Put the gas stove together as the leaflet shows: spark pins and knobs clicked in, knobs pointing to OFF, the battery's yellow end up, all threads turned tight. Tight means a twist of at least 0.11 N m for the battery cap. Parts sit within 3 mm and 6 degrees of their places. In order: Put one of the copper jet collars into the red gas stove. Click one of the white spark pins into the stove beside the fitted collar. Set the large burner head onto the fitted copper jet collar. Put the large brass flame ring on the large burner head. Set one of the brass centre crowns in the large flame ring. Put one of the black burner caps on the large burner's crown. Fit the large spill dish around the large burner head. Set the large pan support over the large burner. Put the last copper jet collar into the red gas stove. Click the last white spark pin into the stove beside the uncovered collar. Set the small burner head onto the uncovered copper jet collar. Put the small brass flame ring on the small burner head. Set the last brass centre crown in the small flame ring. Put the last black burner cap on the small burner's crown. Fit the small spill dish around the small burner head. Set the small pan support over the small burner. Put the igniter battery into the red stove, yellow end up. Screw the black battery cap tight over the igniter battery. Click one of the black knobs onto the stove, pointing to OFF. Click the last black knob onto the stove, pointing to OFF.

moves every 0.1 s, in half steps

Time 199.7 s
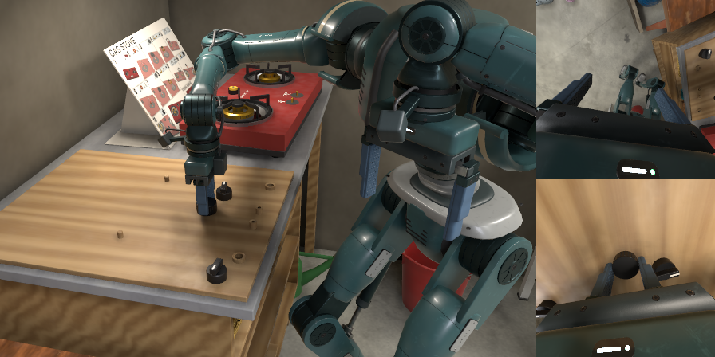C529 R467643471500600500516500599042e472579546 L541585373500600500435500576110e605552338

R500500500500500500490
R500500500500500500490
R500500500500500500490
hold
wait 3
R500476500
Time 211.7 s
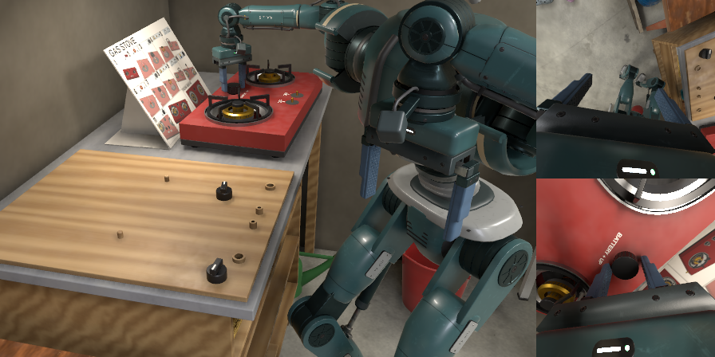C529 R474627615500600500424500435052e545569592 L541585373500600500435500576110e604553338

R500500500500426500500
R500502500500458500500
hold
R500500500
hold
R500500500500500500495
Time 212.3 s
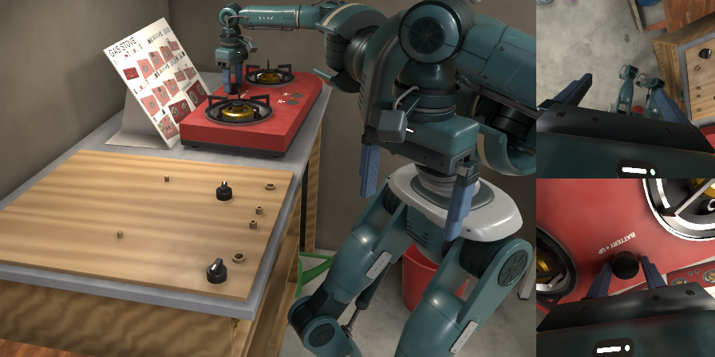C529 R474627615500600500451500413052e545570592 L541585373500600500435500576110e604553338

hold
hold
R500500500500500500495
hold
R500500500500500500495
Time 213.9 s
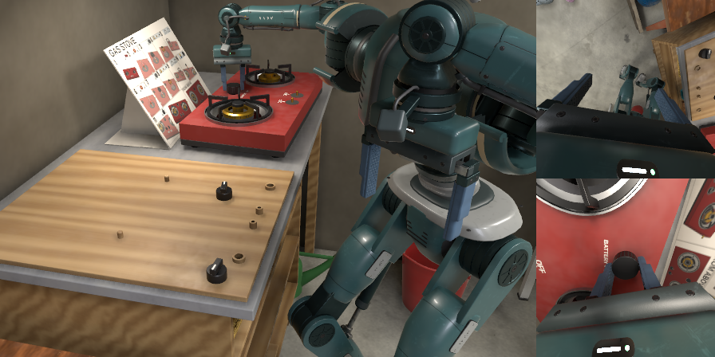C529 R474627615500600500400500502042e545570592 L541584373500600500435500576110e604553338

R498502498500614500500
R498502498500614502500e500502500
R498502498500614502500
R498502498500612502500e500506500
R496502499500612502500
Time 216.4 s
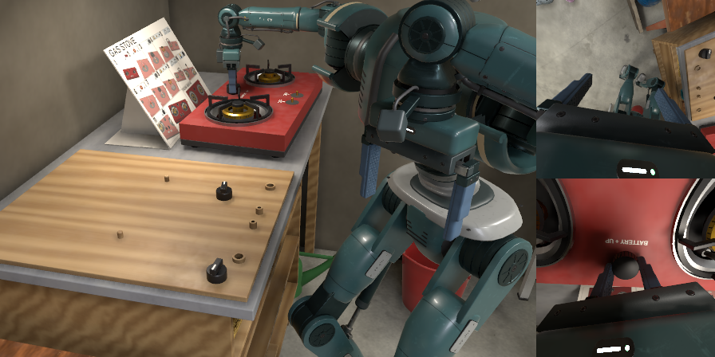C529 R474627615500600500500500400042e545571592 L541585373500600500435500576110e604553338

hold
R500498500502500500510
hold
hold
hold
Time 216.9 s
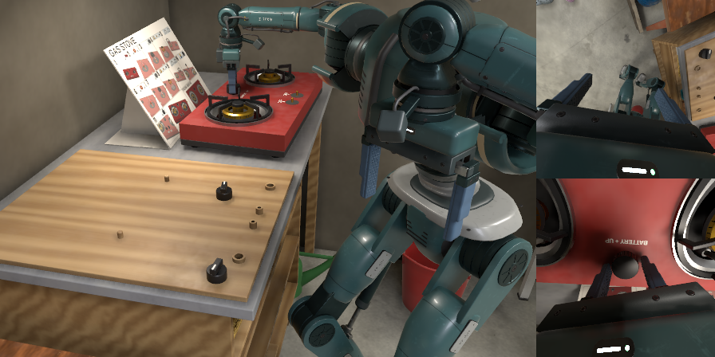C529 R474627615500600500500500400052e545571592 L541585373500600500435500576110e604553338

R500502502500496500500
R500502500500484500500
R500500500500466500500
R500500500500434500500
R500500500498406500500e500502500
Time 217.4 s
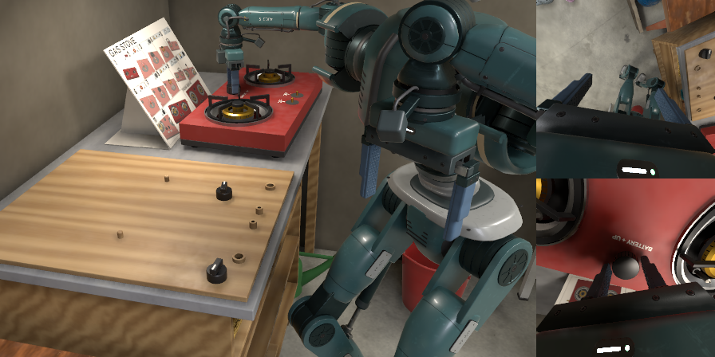C529 R474627615500600500535500406052e545571592 L541585373500600500435500576110e604553338

R500500500498392500500
R500500500500390500500e500502500
R500500500500390500500
R500500500500388500500e500500500
R500500500500388500500
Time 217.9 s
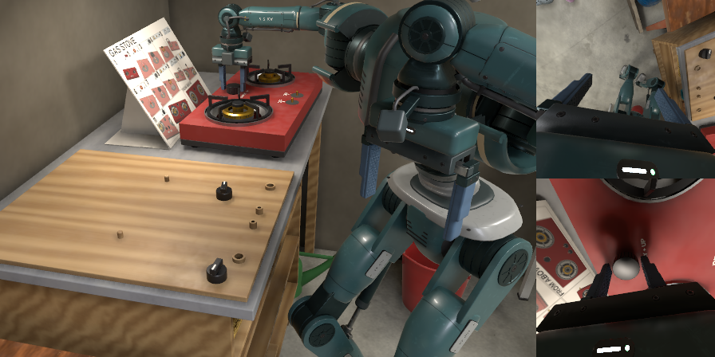C529 R474627615500600500598500480052e545571592 L541585373500600500435500576110e604553338

R500500500500388500500e500500500
R500500500500390500500
R500500500500390500500e500502500
R500500500500388500500
R500500500500388500500e500500500
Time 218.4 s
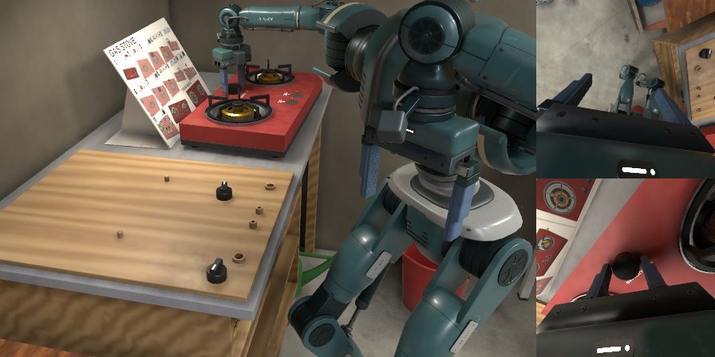C529 R474627615500600500576500565052e545570592 L541585373500600500435500576110e604553338

R500500500500390500500
R500500500500390500500e500502500
R500500500500390500500
R500500500500388500500e498500500
R500500500500388500500
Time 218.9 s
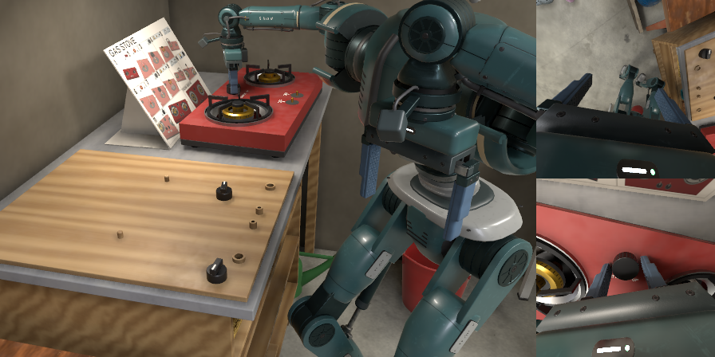C529 R474627615500600500485500599052e545570592 L541584373500600500435500576110e604553338

R500500500500388500500e498502500
R500500500500390500500
R500500500500390500500e500502500
R500500500500390500500
R500500500500390500500e498500500
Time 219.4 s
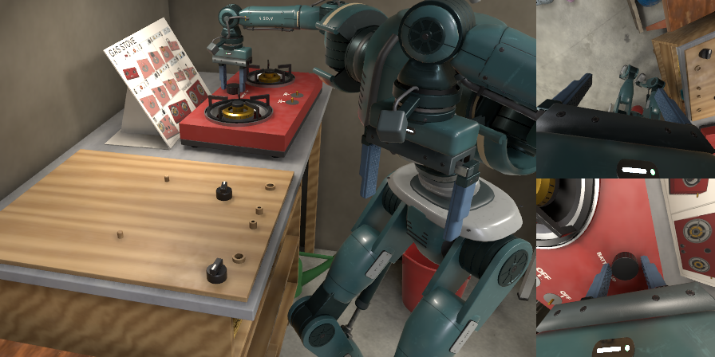C529 R474627615500600500405500531052e545570592 L541585373500600500435500576110e604554338

R500500500500390498500
R500500500500388498500e496500501
R500500500500388500500 Le502494502
R500500500500392500500e500502500
R500500500500406500500
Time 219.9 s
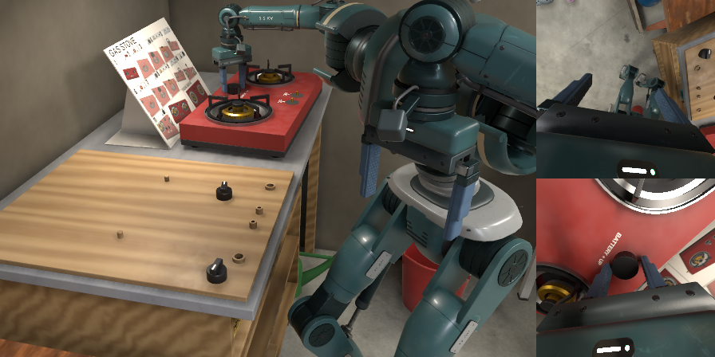C529 R474627615500600500422500437052e545569592 L541584373500600500435500576110e604553338

R500500500500428500500
R500498500500460500500
R500500500500486500500
R500500500500498500500
hold
R500500500500500500495
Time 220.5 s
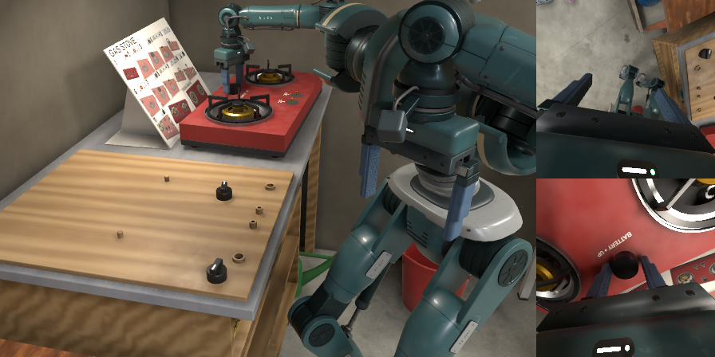C529 R473627615500600500441500419052e545569592 L541585373500600500435500576110e604553338

hold
hold
R500500500500500500495
hold
R500500500500500500495
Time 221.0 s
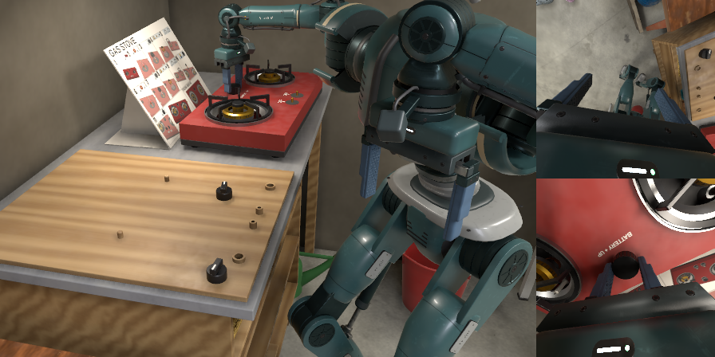C529 R474627615500600500441500419043e545569592 L541585373500600500435500576110e604553338

hold
hold
R500500500500502500500
R500502500500516500500e498506500
R500504500500536500500
R500504498500566500500
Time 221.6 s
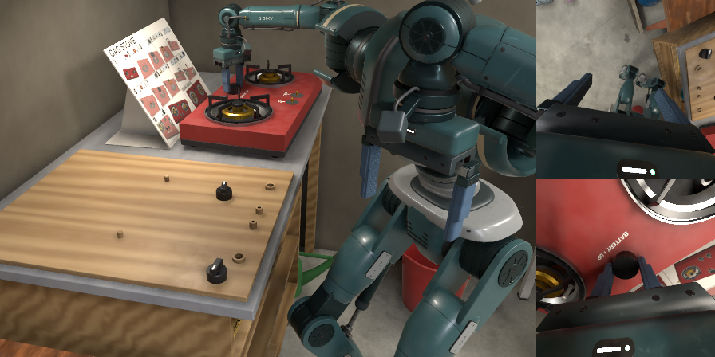C529 R474627615500600500432500427042e545569592 L541585373500600500435500576110e604553338

R500504498500594500500e500504500 Le500500498
R500504498500608500500
R500504498500612500500e498502500
R500504498500612500500
R498504498500612500500e498504500
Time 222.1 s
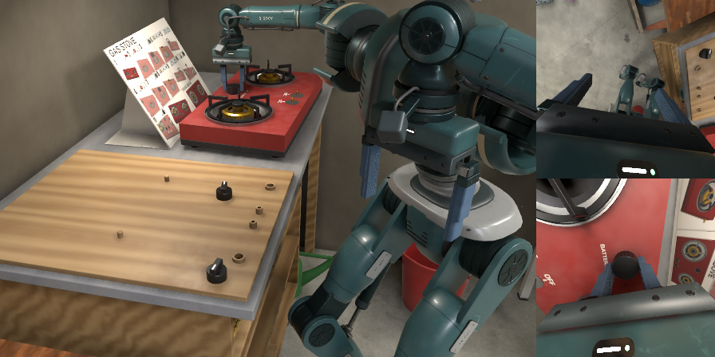C529 R474627615500600500401500512042e545569592 L541585373500600500435500576110e604553338

R498504498500612500500 Le502494502
R498504498500612502500e502506500
R498502498500612502500
R496502499500612502500e498504500
R496502499500612502500
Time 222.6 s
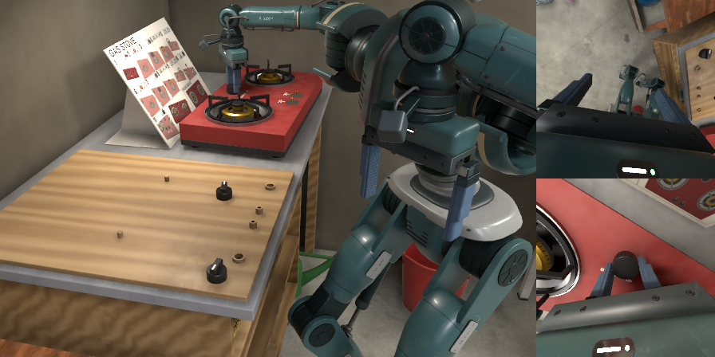C529 R474627615500600500457500590042e545570592 L541585373500600500435500576110e604553338

R496502499500612502500e498502500
R496502501500612502500
R496502501500612502500e500504500
R496502501502612502500
R496502501502612500500e496504501
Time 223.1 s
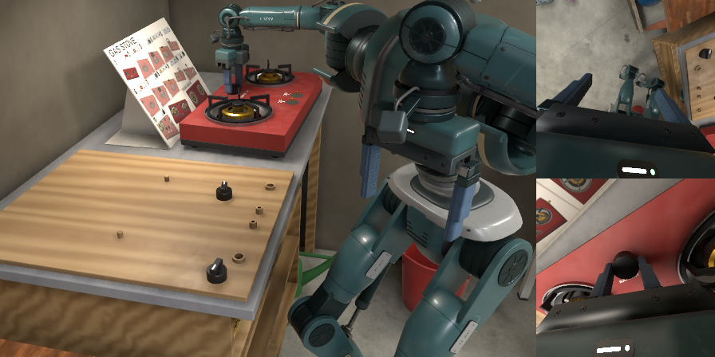C529 R474627615500600500562500578042e545570592 L541585373500600500435500576110e604553338

R496502501500612500500
R496502503502612502500e500504500 Le500502498
R496502503502612502500
R496502503500612502500e498502500
R498500502500612500500
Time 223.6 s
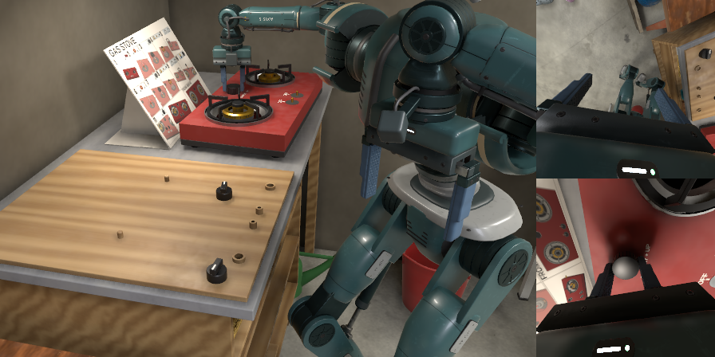C529 R474627615500600500599500489042e545570592 L541585373500600500435500576110e604553338

R498500502500612500500e498504500
R498500502502612502500
R498500502502612500500e500506500 Le500502498
R498500502500612500500 Le502490502
R498500502500610502500
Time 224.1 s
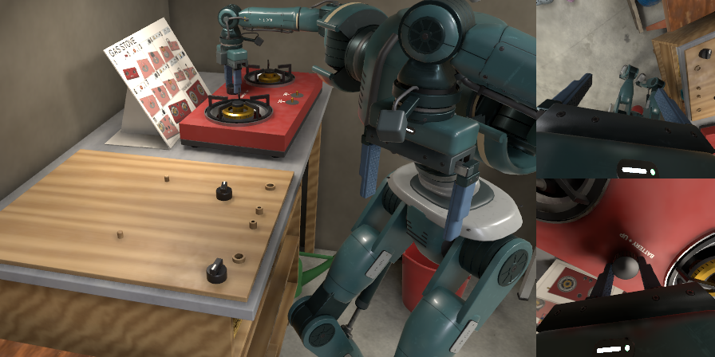C529 R474627615500600500553500415042e545571592 L541584373500600500435500576110e604553338

R500500502500596502500
R500500502500574500500e498504500
R498500500500544500500
hold
hold
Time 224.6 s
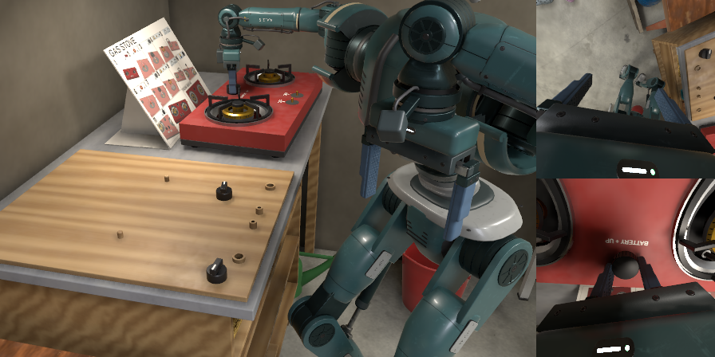C529 R474627615500600500502500400042e545572592 L541585373500600500435500576110e604553338

hold
R500500500500502500510
hold
hold
hold
R500488500
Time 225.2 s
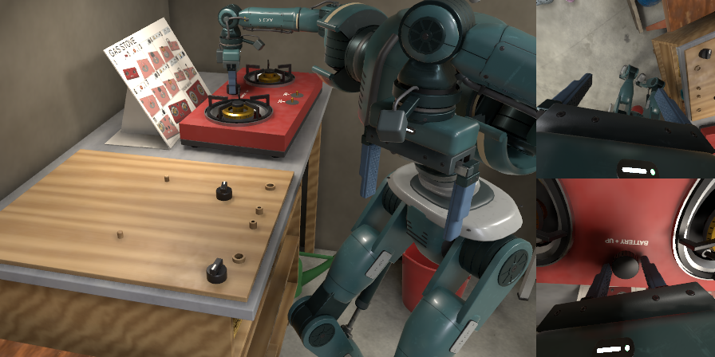C529 R473627615500600500501500400052e545572592 L541585373500600500435500576110e604553338

R500468500
R498450478500494500500
R495440444500480500500
R492442412500464500473
R488450389500450500500
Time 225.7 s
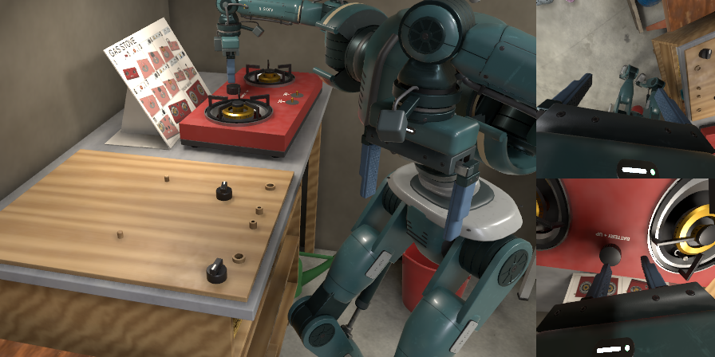C529 R473615604500600500515500401049e546569592 L541585373500600500435500576110e604553338

R488464378500440500500
R490478376500436500500
R493488382500434498500
R492496388498434498500
R493500394498434498500
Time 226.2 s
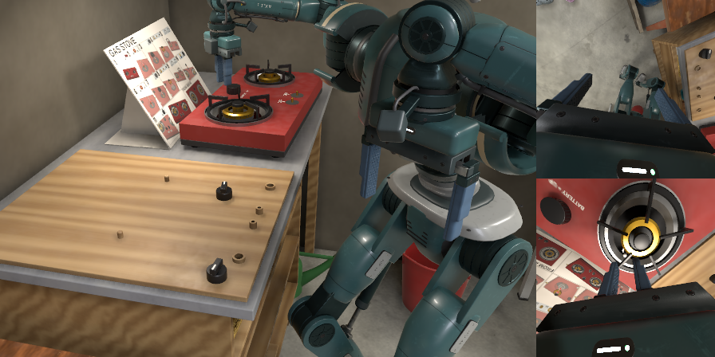C529 R470609574500600501566501425025e541567592 L541585373500600500435500576110e604553338

R493500398498436500500
R496500401498436500500
R497502405498436500500
R497502409500436500500
R498502411500436500500
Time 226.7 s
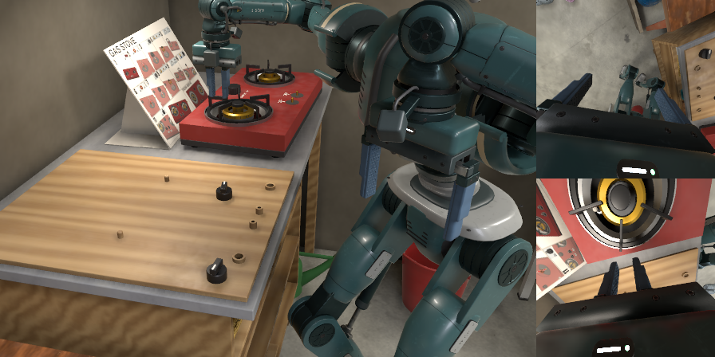C529 R469609548499600500597501475025e528566591 L541585373500600500435500576110e604553338

R500504413500436498500
R500506413498436498500
R500508415498436500500
R500510417498436500500
R502510416500436500500
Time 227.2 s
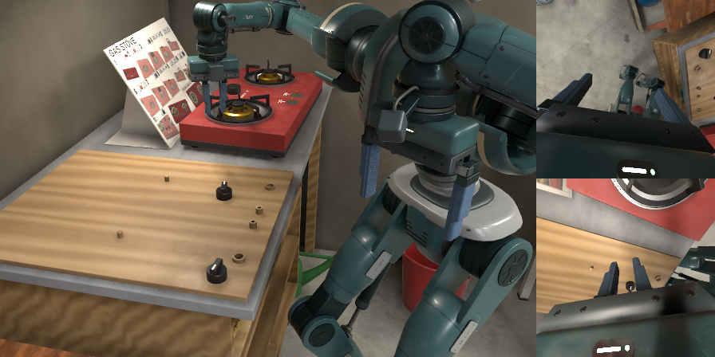C529 R468611525500600500594500534025e511567586 L541585373500600500435500576110e604553338

R502510416500436500500
R502510416498436500500
R502510416498436500500e429504451
R502510416500436500500e430498445 Le502498500
R504510414500436500500
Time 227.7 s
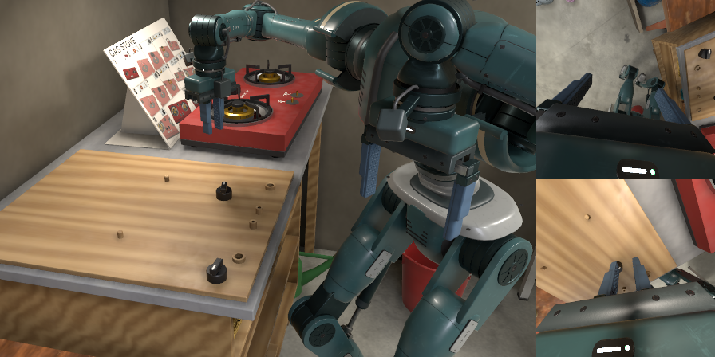C529 R469613505500600500564500577025e491568573 L541584373500600500435500576110e604552338

R504510416498436500500
R506510416498436500500
R506510414500436500500
R506510412500436500500
R507512410498436500500e452500417
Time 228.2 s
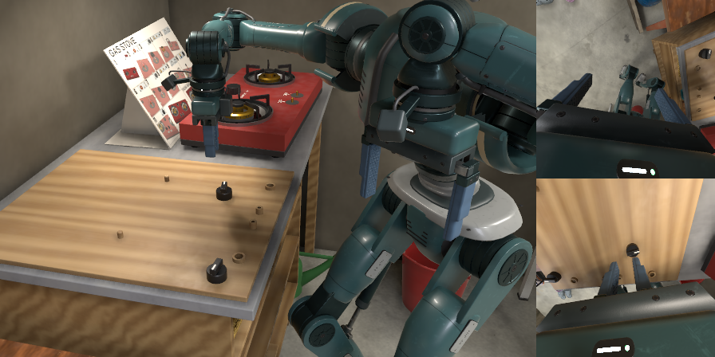C529 R470616480500600501503499600025e475570554 L541585373500600500435500576110e604552338

R509512409498436500500
R509510405498436500500
R510510403500436500500
R512514401500436500500
R513516396498436500500
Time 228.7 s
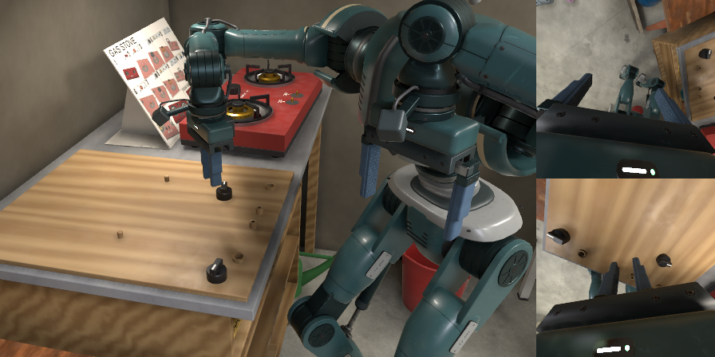C529 R473619454500600501447499585025e466571528 L541584373500600500435500576110e604553338

R514520388498434500500
R517524382498436500500
R519532381498440500500
R518542388498446500500
R514546413498458500500
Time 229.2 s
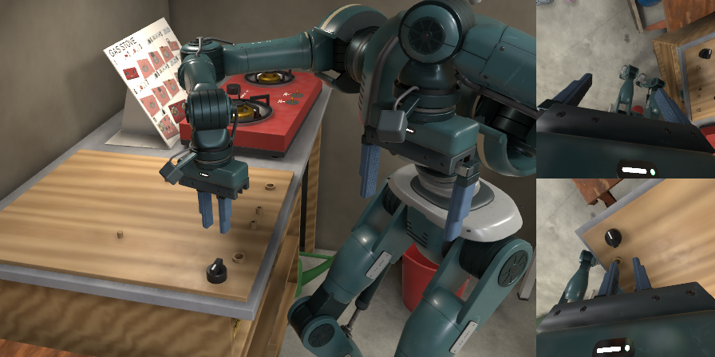C529 R477627424500600500410500543025e467575498 L541585373500600500435500576110e604553338

R508544448498472500500
R503532479498486500500
R499516496498494500500
R498504500
hold
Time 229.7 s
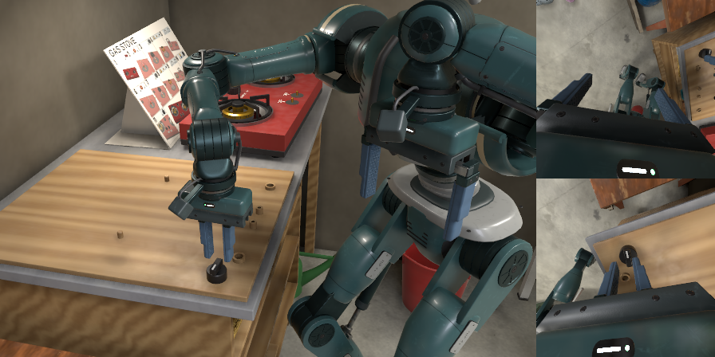C529 R478634417500600500405500530025e469578491 L541585373500600500435500576110e604553338

hold
R494516501500502500500e502498502 Le504490499
R490530502500504500500e502506502
R492532501
R498526500
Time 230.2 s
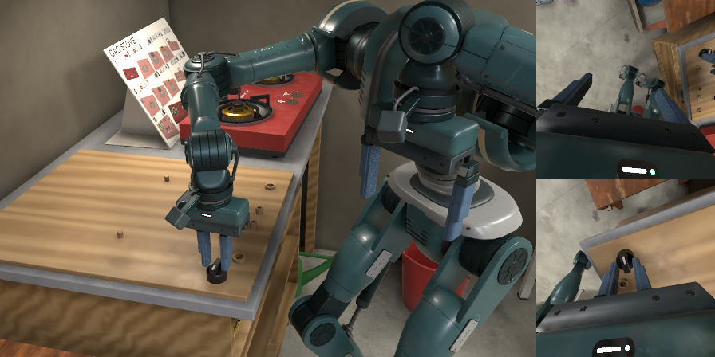C529 R477638417500600500405500532025e469579492 L541585373500600500435500576110e605552338

R498512500
R500504502
hold
R500500500500500500475
hold
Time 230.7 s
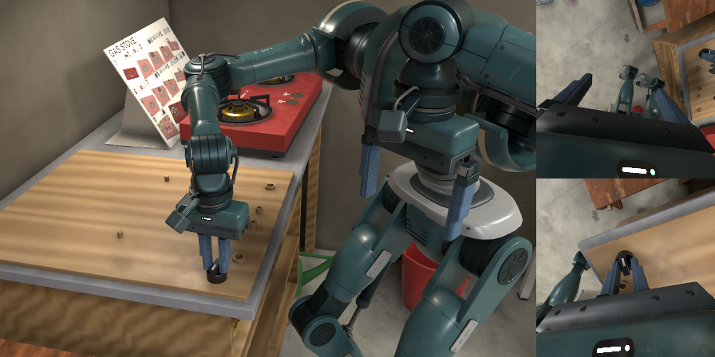C529 R477640417500600500405500532015e469580492 L541585373500600500435500576110e605552338

hold
hold
hold
hold
R500482510
R500466526500502500500
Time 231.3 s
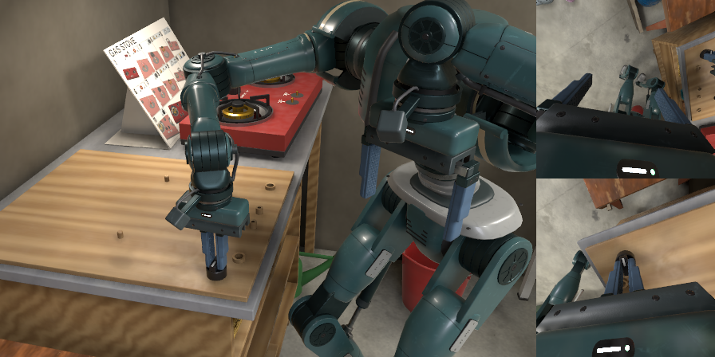C529 R477639418500600500405500532011e469579493 L541585373500600500435500576110e605552338

R499460557500508500500
R500466585502514500500
R500472601502520500500
R501478605500522500500
R501486607500520500500
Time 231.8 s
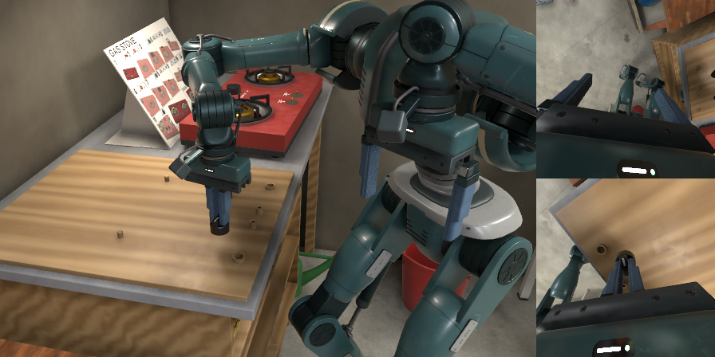C529 R477630442499600499411500546011e465575514 L541585373500600500435500576110e605552338

R502494601502518498500
R501500581502514498500
R501500555502508500500
R500500526
hold
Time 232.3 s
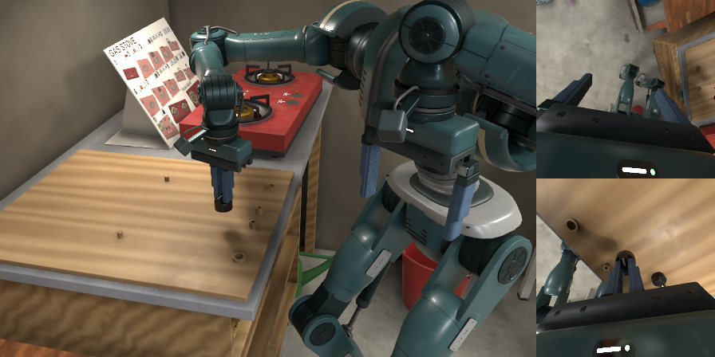C529 R477630458500600500415500553011e467575532 L541585373500600500435500576110e605552338

hold
R500500500
B502503497
B505508491
B509515484
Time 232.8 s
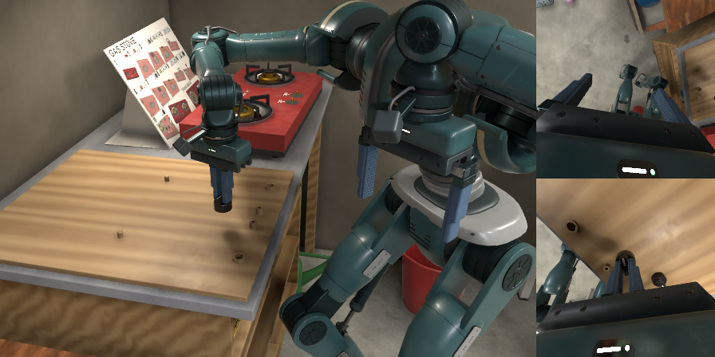C529 R477630457500600500416500554011e468575531 L539584372500600500436500577110e603552336

B512521478
B516526473
B518529468
B521532465
B522534463
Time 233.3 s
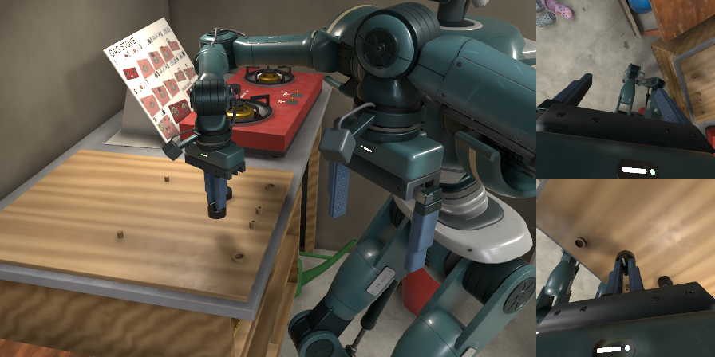C529 R474630451500600500423500563011e473575527 L527584359500600500445500584110e588552318

B523536461
B522536461
B522535462
B521532465
B519529468
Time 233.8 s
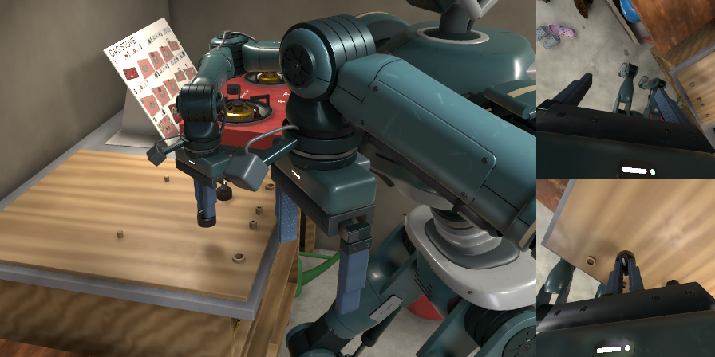C529 R470630444500600500432500573011e479575519 L509585346501600500457500590110e564552297

B516525472
B512520477
B509515483
B506510490
hold
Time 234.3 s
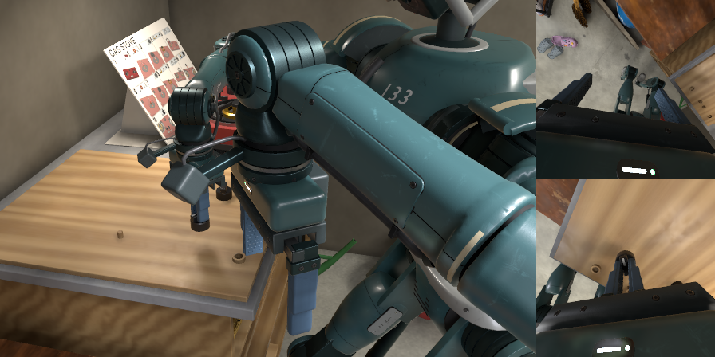C529 R468630441500600500437500578011e482575515 L501585341501600500463500593110e549552287

hold
hold
hold
hold
R502494522500502500500
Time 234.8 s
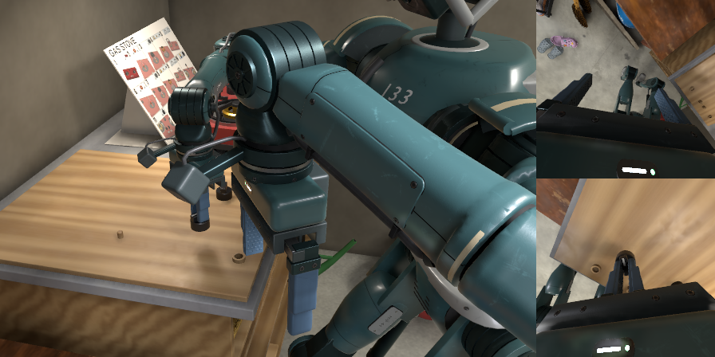C529 R468630442500600500437500578011e482575515 L501585341501600500463500593110e550552287

R504486550500504500500
R509476580500508500500
R512472597500512500500
R514472607500514500500
R518474609502516500500
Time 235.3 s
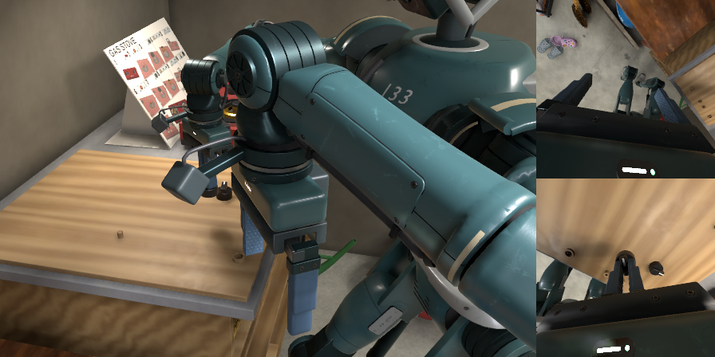C529 R471623465499600500445500583011e497572533 L501585341501600500463500593110e550552287

R520476610502518500500
R522478610502520498500
R526478607500520498500
R528478607500520500500
R532480608502522500500
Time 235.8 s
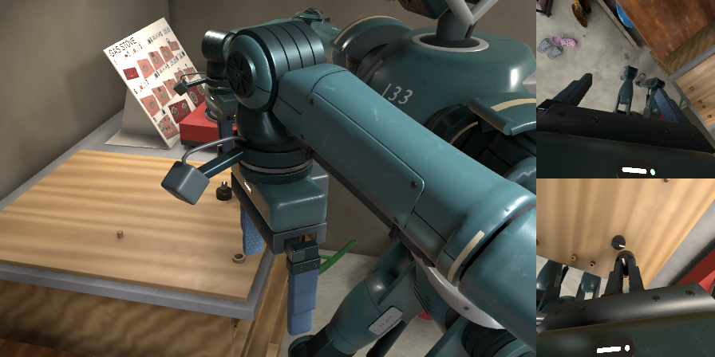C529 R478617494500600500461500592011e525568549 L501585341501600500463500593110e550552287

R534482608502522500500
R536482608502522500500
R536480606500524500500e603498507
R538480605500524500500e595506499
R540482605502524500500
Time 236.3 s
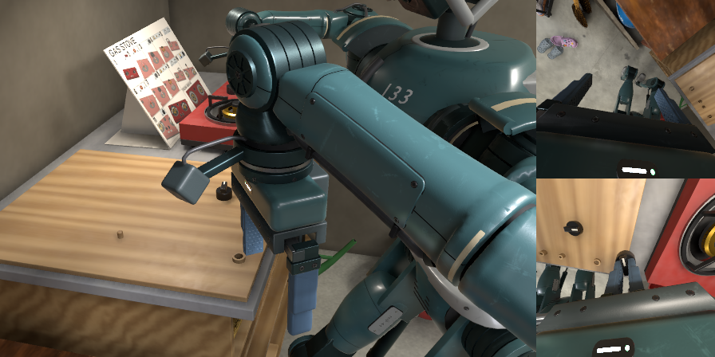C529 R487613519499600499479500598011e554566552 L501585341501600500463500593110e550552287

R544484604502524498500
R544484604502524500500
R546486604502522500500
R547488604502522500500e558504484
R547492604500522500500
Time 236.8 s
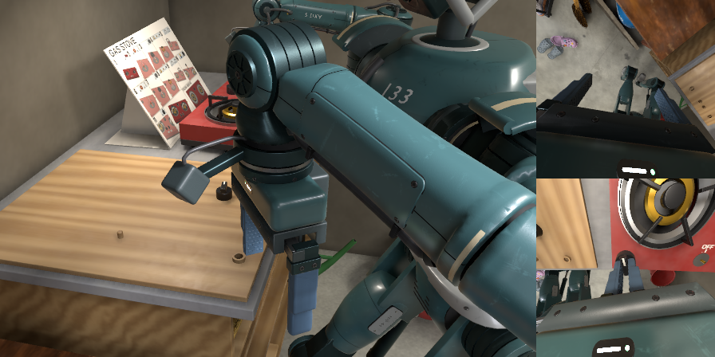C529 R500609550500600500503500600011e573566548 L501584341500600500463500593110e550552287

R549496603500522500500
R551498603502520500500
R551500601502518500500e523500490
R551506601502518500500e515504493
R553510599502516500500e508502497
